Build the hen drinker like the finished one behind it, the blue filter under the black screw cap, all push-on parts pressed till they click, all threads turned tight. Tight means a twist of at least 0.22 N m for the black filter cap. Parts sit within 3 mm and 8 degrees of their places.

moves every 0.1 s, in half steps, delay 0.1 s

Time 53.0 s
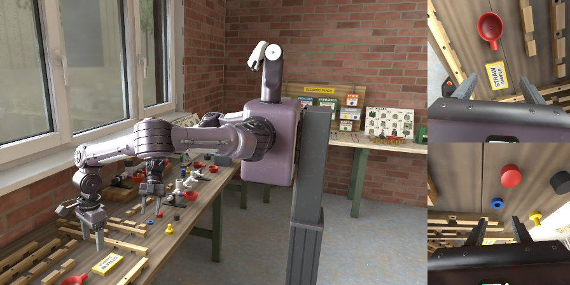C516 R434670538496582443600500493050e502579606 L404652462500600500425500567081e465553427

R503534500 L503498500
R501518502
R503506500498500501460
R503500500498500501460
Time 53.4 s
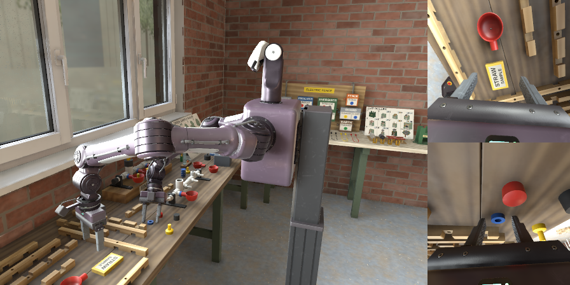C516 R434677538496582443600500492050e501584602 L404652462500600500425500567081e465553427

R504500502500500500460
hold
R504498502500500500463
hold
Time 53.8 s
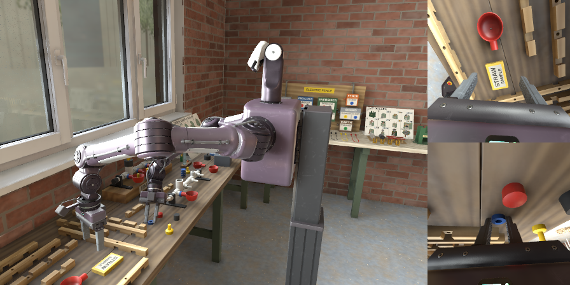C516 R434677538496582442600500493026e501584602 L404652462500600500425500567081e465553427

hold
R503498500
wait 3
R503476500
R504454505503498503500 L502500496
R514446520509492511500 L490508469
